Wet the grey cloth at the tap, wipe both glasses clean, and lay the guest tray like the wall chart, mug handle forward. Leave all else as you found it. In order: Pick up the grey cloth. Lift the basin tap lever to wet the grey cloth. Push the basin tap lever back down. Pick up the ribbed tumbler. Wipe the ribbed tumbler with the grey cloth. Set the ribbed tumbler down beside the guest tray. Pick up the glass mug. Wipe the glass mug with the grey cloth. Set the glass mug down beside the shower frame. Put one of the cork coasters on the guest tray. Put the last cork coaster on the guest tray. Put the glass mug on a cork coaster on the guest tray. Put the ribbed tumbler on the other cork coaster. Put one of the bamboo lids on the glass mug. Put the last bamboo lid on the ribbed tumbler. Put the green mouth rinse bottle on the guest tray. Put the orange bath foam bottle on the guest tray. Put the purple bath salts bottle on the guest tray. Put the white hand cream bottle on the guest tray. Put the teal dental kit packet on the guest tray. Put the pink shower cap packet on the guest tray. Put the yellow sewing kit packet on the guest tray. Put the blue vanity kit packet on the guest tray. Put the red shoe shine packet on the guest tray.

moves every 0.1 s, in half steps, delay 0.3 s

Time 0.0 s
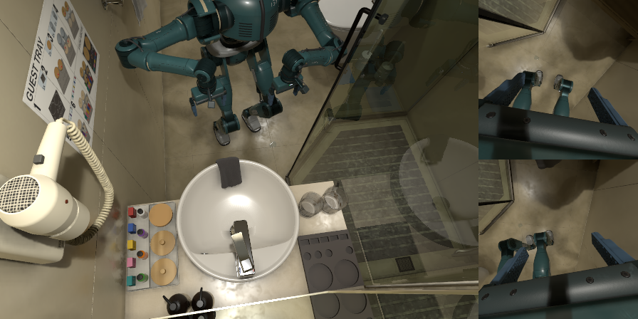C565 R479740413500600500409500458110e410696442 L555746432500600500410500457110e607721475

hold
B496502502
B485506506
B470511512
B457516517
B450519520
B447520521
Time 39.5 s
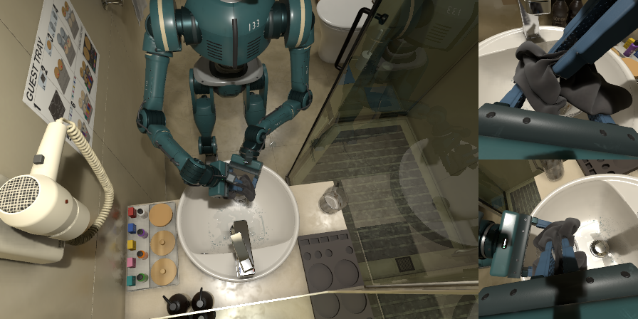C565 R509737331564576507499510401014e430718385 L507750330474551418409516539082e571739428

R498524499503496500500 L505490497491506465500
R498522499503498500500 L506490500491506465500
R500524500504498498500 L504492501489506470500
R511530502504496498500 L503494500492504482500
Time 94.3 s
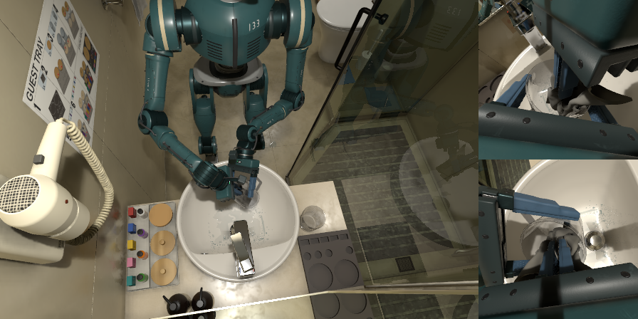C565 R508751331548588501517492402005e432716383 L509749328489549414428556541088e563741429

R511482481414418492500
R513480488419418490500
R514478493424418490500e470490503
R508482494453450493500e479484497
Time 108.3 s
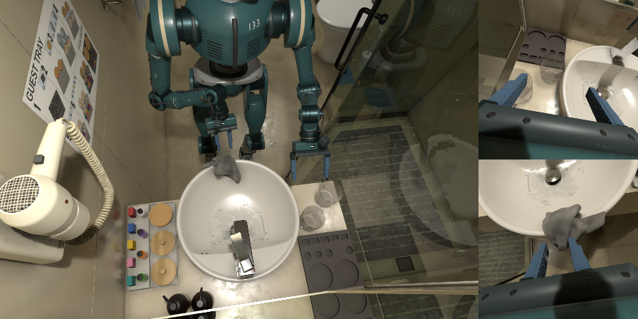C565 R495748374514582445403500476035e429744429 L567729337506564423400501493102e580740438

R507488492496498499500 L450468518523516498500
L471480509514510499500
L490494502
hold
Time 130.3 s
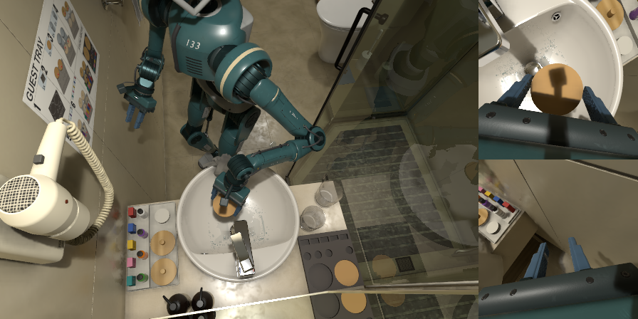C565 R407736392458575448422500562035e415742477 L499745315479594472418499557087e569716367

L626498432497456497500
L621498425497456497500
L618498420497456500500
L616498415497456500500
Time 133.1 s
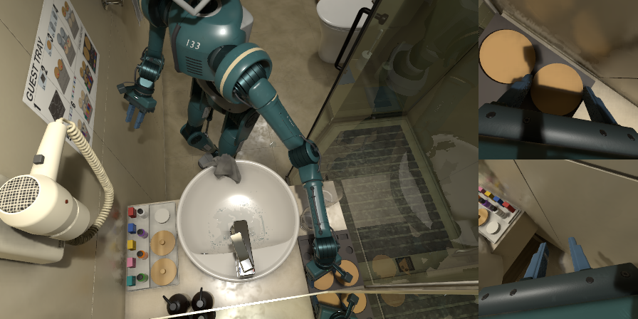C565 R407736392458574448422500562035e415742477 L583773258520591464412500453087e561714352

L499502502500500500508
hold
hold
hold
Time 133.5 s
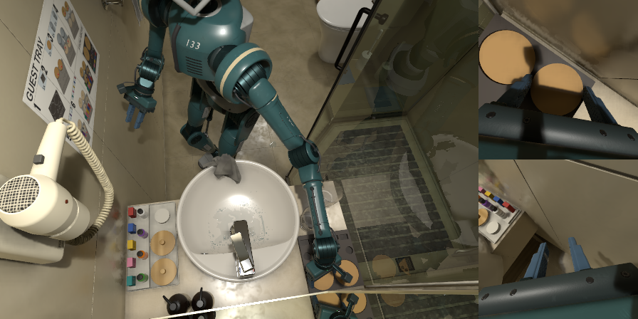C565 R407736392458574448422500562035e415742477 L583773257520591463412500453092e561714351

hold
L502474510
L506444521
L510420543
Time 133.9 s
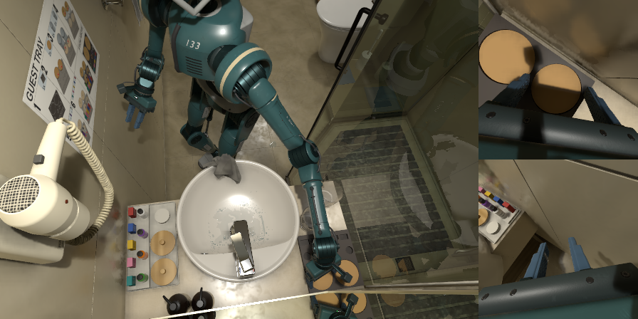C565 R407736392458574448422500562035e415742477 L583773258520591463412501453095e561714352

L514412566
L517412581500498500500
L517420590500494500509
L520440602498488499500e526504589
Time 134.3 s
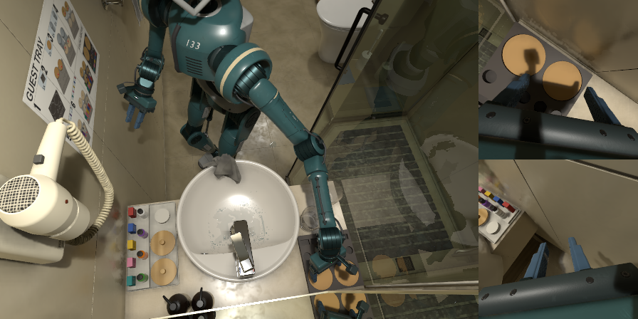C565 R407736392458575448422500562035e415742477 L584760264520591463412500453095e566713358

L520458611497482497500
L521476619497480497500
L521488622497478497500
L524496622497480497500
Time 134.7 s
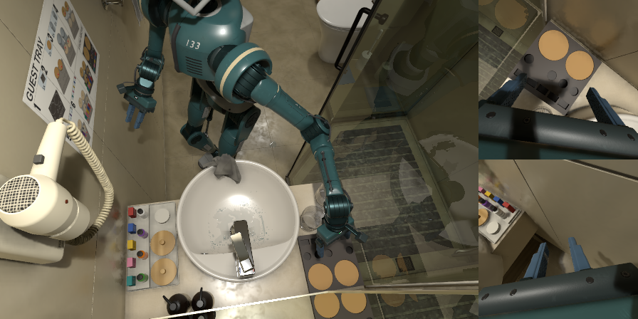C565 R407736392458574448422500562035e415742477 L588745285523590463415500447104e573714375

L524502622498482499500
L521506619498488499500
L518510611500494500500
L511522581500496500500
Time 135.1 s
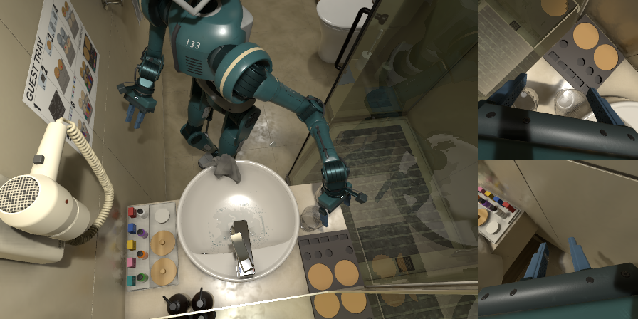C565 R407736392458575448422500562035e415742478 L593742311530588464423500436104e572718399

L506530545
L501522517
hold
L500502500
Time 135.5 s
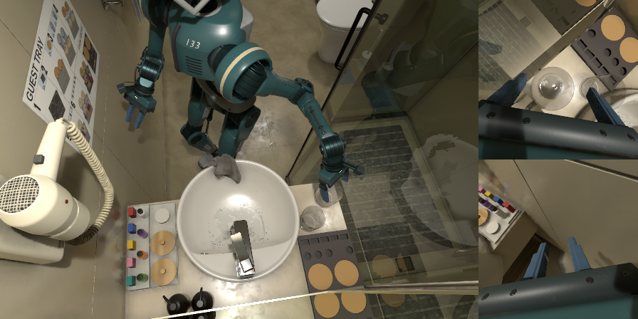C565 R407736392458574448422500562035e415742478 L596745331532588465427499432104e565719420

hold
hold
hold
L498522499
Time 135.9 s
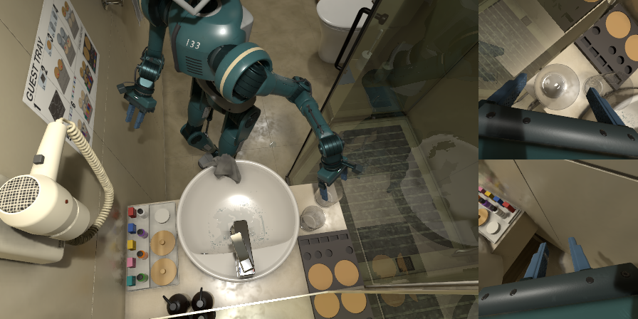C565 R407736392458574448422500562035e415742478 L597747332532588465427500432104e563719422

L498546499
L500556497
L500552497
L498532499
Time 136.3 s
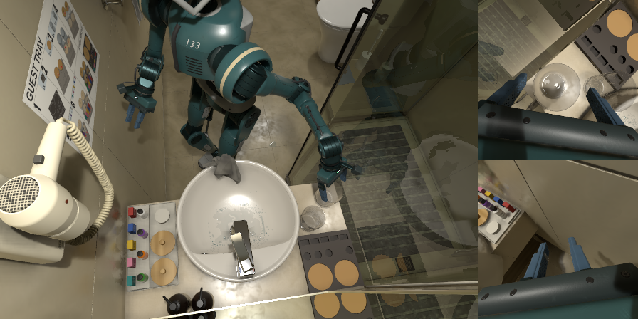C565 R407736392458574448422500562035e415742478 L596750332532588465427500432104e562720422

hold
L500500500
L500500500500500500491
hold
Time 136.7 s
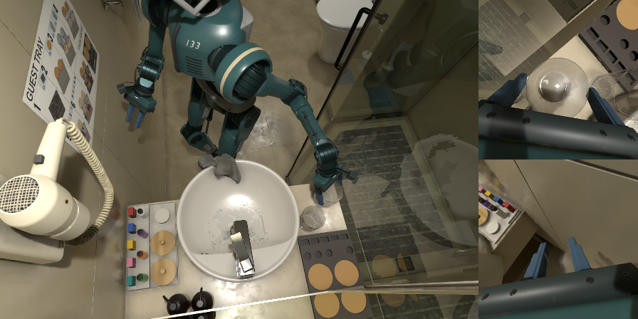C565 R407736392458575448422500562035e415742478 L596759332532588465427500432104e559723423

L500500500500500500491
L500500500500500500491
L500500500500500500491
hold
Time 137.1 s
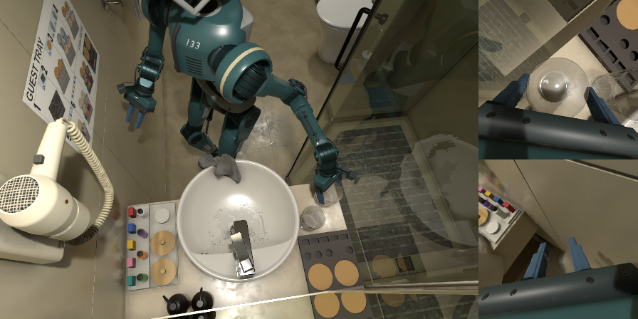C565 R407736392458574448422500562035e415742478 L596759332532588465427500432091e559723423

L500494500
L500470500
L501448498
L500458500
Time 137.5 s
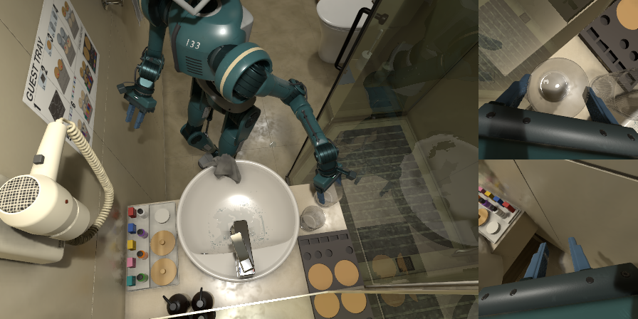C565 R407736392458574448422500562035e415742478 L596759332532588465427500432090e559723423

L500482500
L500496500
hold
hold
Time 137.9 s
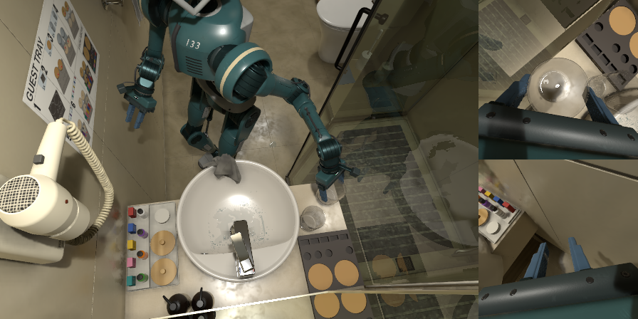C565 R407736392458574448422500562035e415742478 L596752332532588465427500432090e561721422

hold
L510470482495500496500
L521442457492500491500
L524442423488498487500
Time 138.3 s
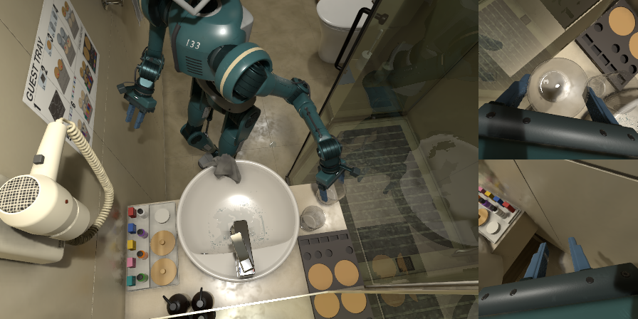C565 R407736392458574448422500562035e415742478 L596751332532588465427500432090e561721422

L523460395483496483500
L517478380482496481500e522508411
L513490376483498486500e516504405
L510500376491498492500e513500394
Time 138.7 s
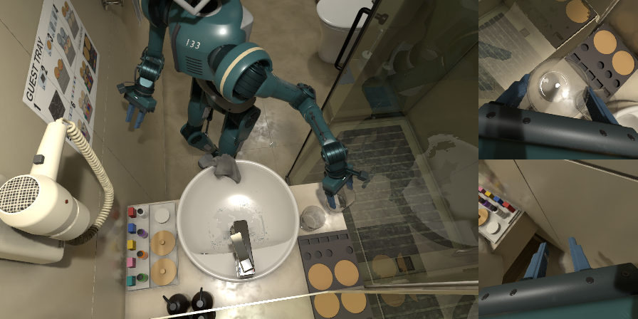C565 R407736392458574448422500562035e415742478 L600742320539583460428500431090e566720415

L507510376498498499500e509490383
L504520379505498507500e504480376
L503524384511498512500e500468372
L504526392514498515500
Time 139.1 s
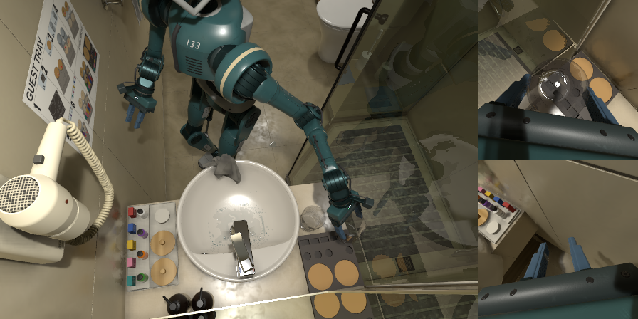C565 R407736392458574448422500562035e415742477 L603741293546576454429500430090e570721394

L506526402515500516500
L511530430514500515500
L515534465509498511500
L514526491505500507500
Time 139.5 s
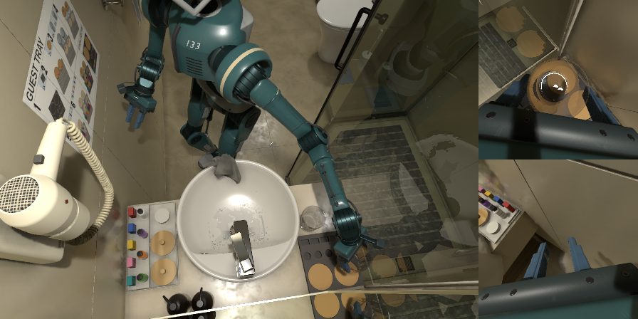C565 R407736392458575448422500562035e415743477 L605746269540583462430500428090e570714366

hold
hold
hold
L500500500
